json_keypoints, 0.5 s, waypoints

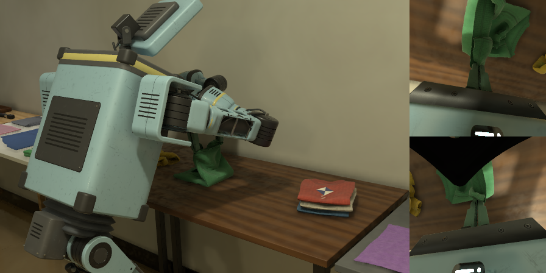R 366 -43 926, 22 0 -97, 0 -100 0, 4. L 504 -44 927, 4 -1 -100, 1 100 -1, 3. Base. Camera -860 -1195 1408, 72 65 -26, 66 -75 -5
{"right": {"points": [339.5, -43.0, 1043.2, 366.4, -31.0, 926.2, 366.4, -55.2, 926.2]}, "left": {"points": [499.2, -42.5, 1046.4, 503.9, -32.3, 926.4, 503.7, -55.4, 926.7]}, "base": [0.0, 0.0, 0.000]}

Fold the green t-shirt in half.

{"right": {"points": [340.5, -3.8, 1018.0, 367.6, -1.7, 900.4, 367.4, -28.2, 902.9]}, "left": {"points": [499.0, -3.0, 1021.2, 502.4, -5.1, 900.9, 502.2, -25.0, 902.9]}, "base": [0.0, 0.1, 0.000]}
